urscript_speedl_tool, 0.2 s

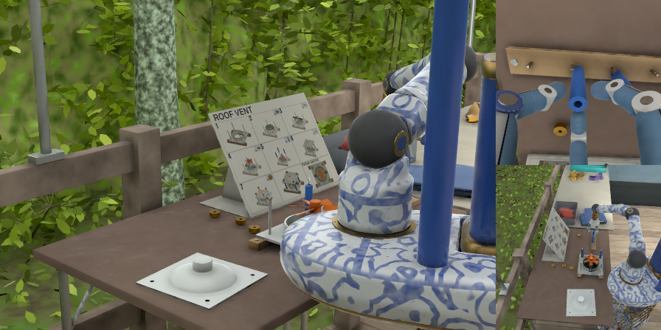R 389 567 1875, 0 100 0, -93 0 -38, 31, tips 0 -23 147, 20 12 147, -20 12 147. Base. Camera 665, 0 27 96, 100 0 0

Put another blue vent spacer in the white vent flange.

speedl(in_tool([0.000, -0.001, 0.005, 0.00, 0.00, 0.00]), a=5)
rq_move(200)
set_thumb([0.000, 0.000, 0.000])
set_index([0.000, 0.000, 0.000])
set_middle([0.000, 0.000, 0.000])
set_base([0.000, 0.000, 0.00])
